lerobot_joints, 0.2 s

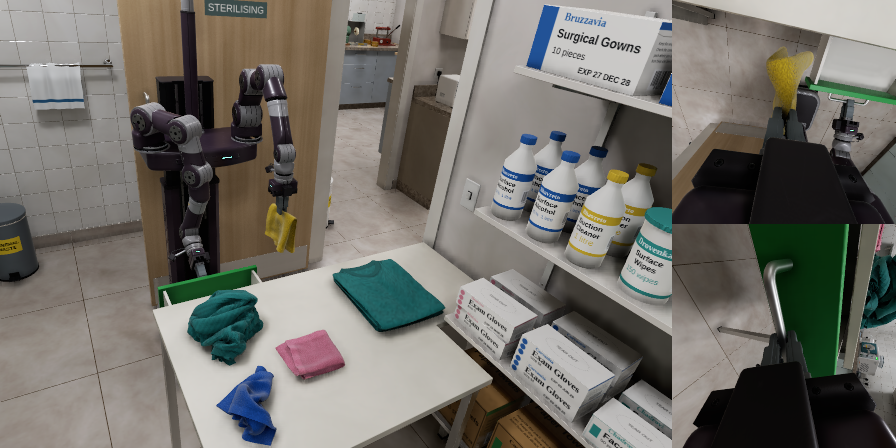R joints -35 92 59 48 32 -74 -79, 376 -105 714, 85 -2 -53, 53 0 85, 12. L joints -2 26 34 91 0 30 2, 449 174 1011, -1 0 -100, -1 -100 0, 8. Torso joints 838. Base. Camera 1813 -510 1815, -72 49 -48, 51 85 10
{"right_j1.pos": -35.4, "right_j2.pos": 92.2, "right_j3.pos": 58.8, "right_j4.pos": 47.6, "right_j5.pos": 31.8, "right_j6.pos": -74.0, "right_j7.pos": -79.1, "right_grip.pos": 12, "left_j1.pos": -2.3, "left_j2.pos": 25.9, "left_j3.pos": 34.0, "left_j4.pos": 90.5, "left_j5.pos": -0.4, "left_j6.pos": 30.0, "left_j7.pos": 2.1, "left_grip.pos": 8, "t1.pos": 838.1, "forward.pos": 0.0, "left.pos": 0.0, "turn_left.pos": 0.0}

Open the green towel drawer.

{"right_j1.pos": -38.1, "right_j2.pos": 91.9, "right_j3.pos": 58.7, "right_j4.pos": 51.3, "right_j5.pos": 32.9, "right_j6.pos": -75.7, "right_j7.pos": -76.6, "right_grip.pos": 0, "left_j1.pos": -2.3, "left_j2.pos": 25.6, "left_j3.pos": 33.4, "left_j4.pos": 91.2, "left_j5.pos": -0.4, "left_j6.pos": 30.2, "left_j7.pos": 2.2, "left_grip.pos": 5, "t1.pos": 834.5, "forward.pos": 0.1, "left.pos": 0.0, "turn_left.pos": 0.0}
